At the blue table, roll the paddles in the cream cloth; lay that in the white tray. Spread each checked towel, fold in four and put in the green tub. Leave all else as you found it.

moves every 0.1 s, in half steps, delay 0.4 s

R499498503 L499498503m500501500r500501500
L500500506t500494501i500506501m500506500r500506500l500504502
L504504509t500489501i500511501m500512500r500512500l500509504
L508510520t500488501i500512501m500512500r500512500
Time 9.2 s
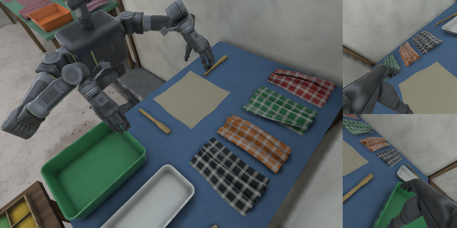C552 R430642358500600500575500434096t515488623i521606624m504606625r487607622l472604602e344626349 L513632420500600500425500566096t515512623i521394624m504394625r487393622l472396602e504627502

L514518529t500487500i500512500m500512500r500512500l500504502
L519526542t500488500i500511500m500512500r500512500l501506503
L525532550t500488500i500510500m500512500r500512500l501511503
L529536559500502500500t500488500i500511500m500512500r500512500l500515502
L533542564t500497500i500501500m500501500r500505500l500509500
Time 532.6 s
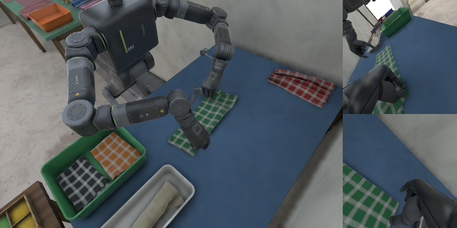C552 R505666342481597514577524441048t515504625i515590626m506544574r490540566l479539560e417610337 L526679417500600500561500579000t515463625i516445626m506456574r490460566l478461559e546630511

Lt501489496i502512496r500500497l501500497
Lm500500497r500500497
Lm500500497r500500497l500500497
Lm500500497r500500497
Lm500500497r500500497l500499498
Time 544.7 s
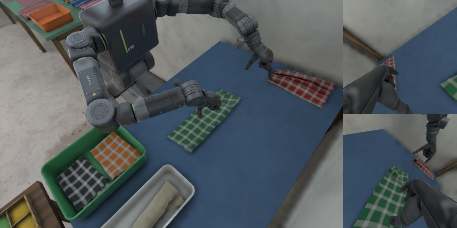C552 R521667382499600499573501568048t515504625i515590626m506544574r490540566l479539560e431618343 L587657426500600500418500558070t515511623i515396624m507457574r490460566l478461560e550617517

hold
R497498499
hold
hold
hold
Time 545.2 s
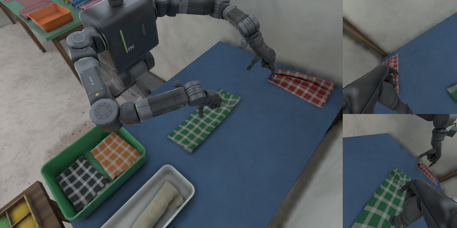C552 R522667383500600500570500572048t515504625i515590626m506544574r490540566l479539560e432618344 L589657427500600500415500552070t515511623i515396624m507457574r490460566l478461560e550617516

R497498499 L497496497
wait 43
R497506499
R497516499
R497528499
R497534499
R497536499e502512504
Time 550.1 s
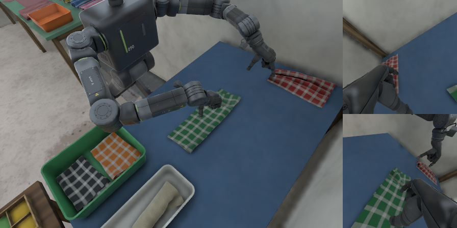C552 R522667383500600500570500572048t515504625i515590626m506544574r490540566l479539560e432618344 L589657426500600500415500552070t515511623i515396624m507457574r490460566l478461560e550618516

R498534501
R498526501
R498520501
R497514499
R497510499
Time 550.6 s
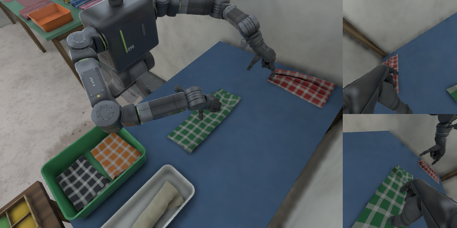C552 R522675383500600500570500572048t515504625i515590626m506544574r490540566l479539560e432622345 L589657426500600500415500552070t515511623i515396624m507457574r490460566l478461560e550618516

hold
hold
Rt500502500i500498500
Rt501507500i501494500m500500497r500500497l500500498
hold
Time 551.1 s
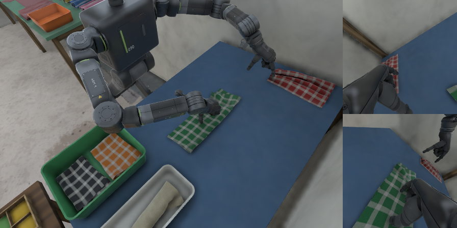C552 R522679383500600500570500572048t515504625i515590626m506544574r490540566l479539560e432624346 L589657426500600500415500552070t515511623i515396624m507457574r490460566l478461560e550618516

Rt500507500i500493500m500500497r500500497l501500497
Rm500500497r500500497
Rm500500497l500501498
Rt500504500i500497500r499501498
Rt501506500i501494500m500500498l500501499
Rt501507499i501493499m500500498r500501498l500501498
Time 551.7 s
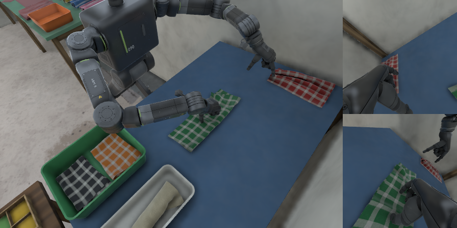C552 R522679383500600500570500572038t515511625i515583626m506544570r491540562l479539557e432624346 L589657426500600500415500552070t515511623i515396624m507457574r490460566l478461560e550618516

Rt501507499i501493499m500500497r500501498
Rt500507499i500494499r500501498l500501498
Rt500506500i500495500r500501498
Rt500506500i500495500m500501499
Rt500505500i500495500
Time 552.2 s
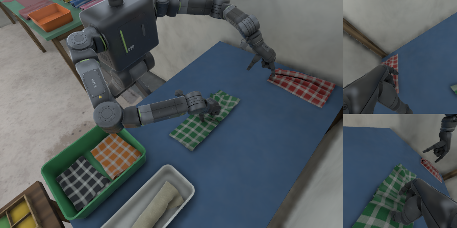C552 R522679383500600500570500572027t515518624i516576625m506544566r490541559l478541554e432624346 L589657426500600500415500552070t515511623i515396624m507457574r490460566l478461560e550618516

Rt500505499i500495499
Rt500506499i500495499
hold
hold
Rt500503500i500498500
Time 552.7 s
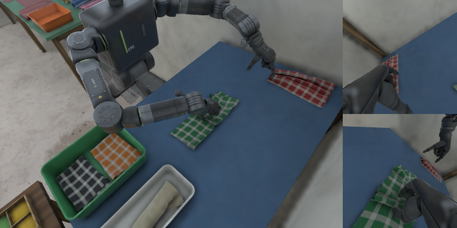C552 R522679383500600500570500572017t515525624i516568624m506545564r490542557l478541553e432624346 L589657426500600500415500552070t515511623i515396624m507457574r490460566l478461560e550618516

Ri500498500
Rt500503500i500497500
Rt500503500
Rt500503500i500497500
Rt500503500i500497500
Ri500497500
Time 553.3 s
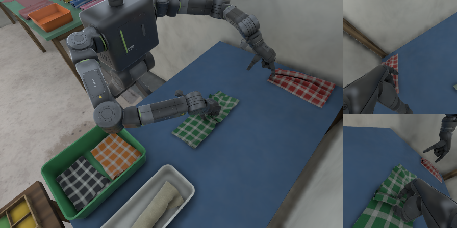C552 R522679383500600500570500572008t516531623i516563624m506545564r490542557l478541553e432624346 L589657426500600500415500552070t515511623i515396624m506457574r490460566l478461560e550618516

Rt500503499i500496499
Rt500503499
hold
Rt500502500
hold
hold
Ri500497500
Rt500502500
hold
Rt500503499i501497499
Rt500504499i501496499
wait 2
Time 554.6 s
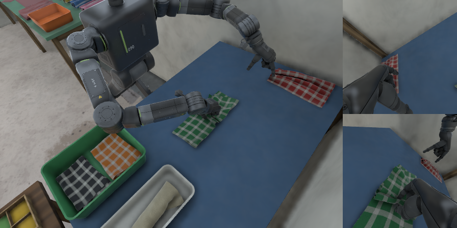C552 R522679383500600500570500572001t516535623i516559624m506545564r490542557l478541553e432624346 L589657426500600500415500552070t515511623i515396624m506457574r490460566l478461560e550618516

hold
hold
hold
hold
hold
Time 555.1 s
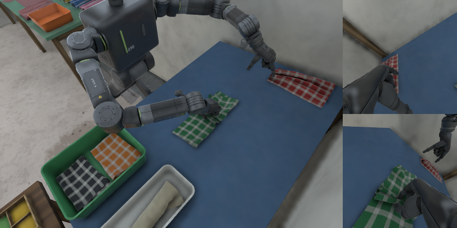C552 R522679383500600500570500572000t516536623i517558624m506545564r490542557l478541553e432624346 L589657426500600500415500552070t515511623i515396624m507457574r490460566l478461560e550618516

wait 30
R498494501
R498486501
R499474503
R501464502
R501456502500498500500
R501452502t500503499
R500450504
R500450506
R503446507
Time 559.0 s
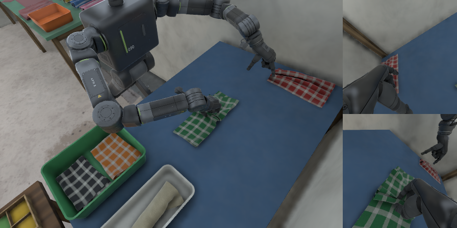C552 R522674383500600500569500572000t515537623i517557624m506545564r490542557l478541553e432621345 L589657426500600500415500552070t515511623i515396624m507457574r490460566l478461560e550618516

R504444509500498500500e512468497
R507438512
R508434514500498500500
R509428518
R508426518500498500500
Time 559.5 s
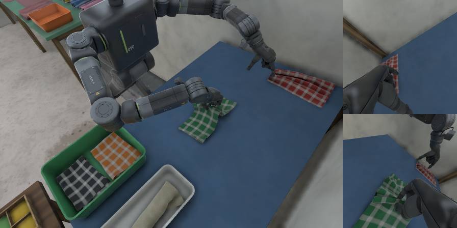C552 R523661385500600500569500573000t515537623i517557624m506545564r490542557l478541553e434615344 L589657426500600500415500552070t515511623i515396624m507457574r490460566l478461560e550618516

R508426520
R508432518500498500500
R507440517500498500500e518466508
R506448515e516468508
R505462511500498500500
